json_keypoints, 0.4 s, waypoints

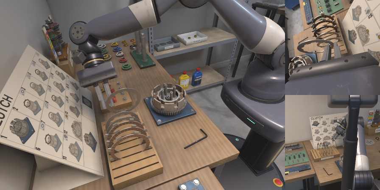R 642 -43 1008, -6 65 -75, 99 -2 -10, 12. Base. Camera 635 364 1344, -20 -76 -63, -95 31 -8
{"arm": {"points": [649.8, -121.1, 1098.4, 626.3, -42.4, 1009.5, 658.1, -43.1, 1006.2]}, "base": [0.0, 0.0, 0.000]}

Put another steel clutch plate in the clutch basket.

{"arm": {"points": [599.5, -92.0, 1162.0, 585.8, -52.1, 1049.2, 605.8, -53.0, 1048.3]}, "base": [0.0, 0.1, 0.000]}
